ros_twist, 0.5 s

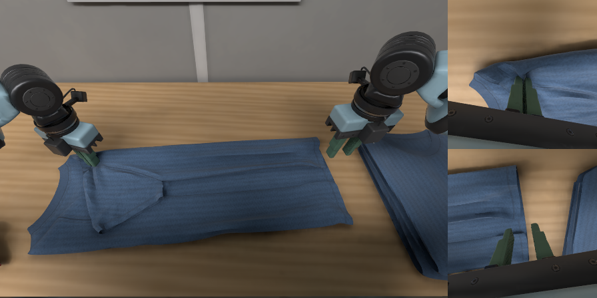R 494 -262 883, 0 0 -100, 17 -98 0, 30. L 507 329 825, -1 0 -100, -27 -96 0, 3. Base. Head 0 52. Camera 205 0 1258, 62 0 -79, 0 -100 0

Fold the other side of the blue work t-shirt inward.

right_twist: {linear: {x: 0.000, y: 0.000, z: 0.000}, angular: {x: 0.00, y: 0.00, z: 0.00}}
right_gripper: {position: 0.030}
left_twist: {linear: {x: 0.008, y: 0.007, z: -0.002}, angular: {x: 0.00, y: -0.01, z: 0.06}}
left_gripper: {position: 0.004}
cmd_vel: {linear: {x: 0.000, y: 0.000}, angular: {z: 0.000}}
head: {pan: 0.00, tilt: 0.00}
